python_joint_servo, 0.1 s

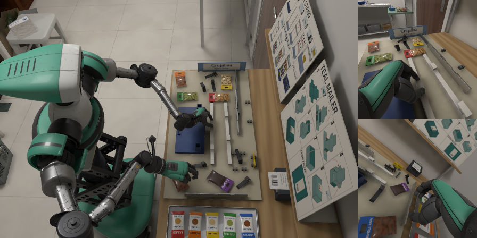R joints 120 62 -124 135 32 -64 92, 488 -169 945, 27 0 -96, 96 1 27, 45, tips 15 17 124, 24 76 126, 6 76 126, -10 40 66, -22 39 60. L joints 60 27 -70 92 9 -106 152, 588 165 841, 58 -1 -82, -1 -100 0, 10, tips 17 -29 124, 15 -63 125, 7 -45 63, -10 -43 56, -22 -42 51. Torso joints 240. Base. Camera 575 -680 2079, -10 57 -82, 100 6 -7
right.servo_j([2.092, 1.086, -2.166, 2.350, 0.551, -1.109, 1.600])
right.gripper.move(0.045)
right.move_thumb(0.015, 0.017, 0.124)
right.move_index(0.024, 0.076, 0.126)
right.move_middle(0.006, 0.076, 0.126)
right.move_ring(-0.010, 0.040, 0.066)
right.move_little(-0.022, 0.039, 0.060)
left.servo_j([1.040, 0.469, -1.221, 1.603, 0.155, -1.856, 2.652])
left.gripper.move(0.010)
left.move_thumb(0.017, -0.029, 0.124)
left.move_index(0.015, -0.063, 0.125)
left.move_middle(0.007, -0.045, 0.063)
left.move_ring(-0.010, -0.043, 0.056)
left.move_little(-0.022, -0.042, 0.051)
torso.move(0.240)
base.move(0.000, 0.000, 0.000)

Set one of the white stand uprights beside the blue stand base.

right.gripper.move(0.038)
right.move_thumb(0.015, 0.021, 0.124)
right.move_index(0.024, 0.071, 0.126)
right.move_middle(0.006, 0.072, 0.126)
right.move_ring(-0.010, 0.041, 0.065)
right.move_little(-0.021, 0.039, 0.060)
left.servo_j([1.040, 0.469, -1.220, 1.604, 0.156, -1.856, 2.652])
left.gripper.move(0.000)
left.move_thumb(0.017, -0.043, 0.120)
left.move_index(0.017, -0.049, 0.120)
left.move_ring(-0.010, -0.043, 0.055)
left.move_little(-0.021, -0.042, 0.051)
